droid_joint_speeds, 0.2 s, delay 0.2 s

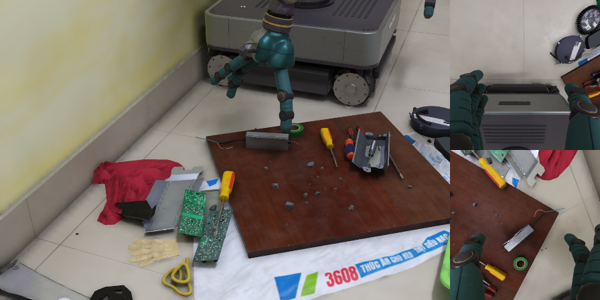R joints 92 93 12 77 43 -28 68, 45 -659 164, -17 -17 -97, -89 46 8, 202, tips 0 -119 232, 37 164 206, 0 117 234, -37 164 206. L joints -8 96 0 96 67 -22 33, 449 -46 338, 0 0 -100, 0 -100 0, 202, tips 0 120 232, 37 -117 234, 0 -117 234, -37 -117 234. Torso joints 21. Camera 573 -2116 963, -34 78 -52, 92 39 -3

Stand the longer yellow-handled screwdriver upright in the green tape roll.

[-0.12, 0.02, -0.29, -0.15, -0.15, -0.14, -0.23, 0.00, 0.000, 0.000, 0.000, 0.000, 0.000, 0.000, 0.000, 0.000, 0.000, 0.000, 0.000, 0.000, 0.00, 0.00, 0.00, 0.00, 0.00, 0.00, 0.00, 0.00, 0.000, 0.000, 0.000, 0.000, 0.000, 0.000, 0.000, 0.000, 0.000, 0.000, 0.000, 0.000, 0.000]
